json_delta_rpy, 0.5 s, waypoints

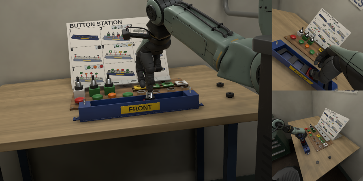R 485 138 82, 3 1 -100, 100 1 3, 24, tips 20 36 148, 31 78 150, 8 79 149, -13 49 72. Base. Camera -371 326 331, 94 -16 -29, -19 -98 -7

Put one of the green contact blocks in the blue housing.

{"arm": {"position": {"x": 144.3, "y": 106.3, "z": 23.8}, "rotation": {"roll": -0.3, "pitch": 1.3, "yaw": -2.3}, "grip": 0.24, "thumb": {"thumb_x": 0.1, "thumb_y": -2.7, "thumb_z": 0.7}, "index": {"index_x": -0.7, "index_y": 1.7, "index_z": 0.4}, "middle": {"middle_x": -0.5, "middle_y": 0.2, "middle_z": 0.5}, "ring": {"ring_x": 0.0, "ring_y": -1.0, "ring_z": 7.0}}, "base": {"forward": -0.3, "left": 0.0, "turn_left": 0.0}}
